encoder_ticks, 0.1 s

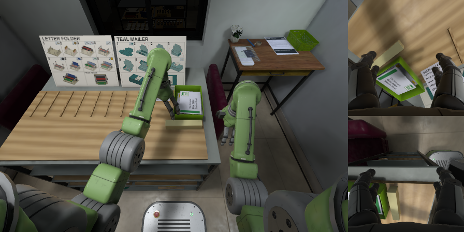R joints 6 -24 73 74 72 -161 -114, 461 -233 108, 8 0 -100, -100 -1 -8, 126, tips 18 -74 146, 18 74 146, -18 74 146, -18 -74 146. L joints -18 7 78 30 62 -150 -49, 546 49 158, 1 -1 -100, 63 78 0, 126, tips 18 73 146, 18 -73 147, -18 -72 147, -18 72 146. Torso joints 729. Base. Head 0 55. Camera 106 0 715, 57 0 -82, 0 -100 0
2113,1774,2874,2886,2866,218,746,126,18,-74,146,18,74,146,-18,74,146,-18,-74,146,1847,2126,2932,2386,2756,338,1487,126,18,73,146,18,-73,147,-18,-72,147,-18,72,146,729,0,0,2048,2048,2673

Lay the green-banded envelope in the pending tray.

2113,1775,2874,2885,2866,218,746,126,18,-75,146,18,74,146,-18,74,146,-18,-74,146,1868,2091,2959,2401,2777,307,1433,126,18,73,146,18,-72,147,-18,-72,147,-18,73,146,728,0,0,2048,2048,2673
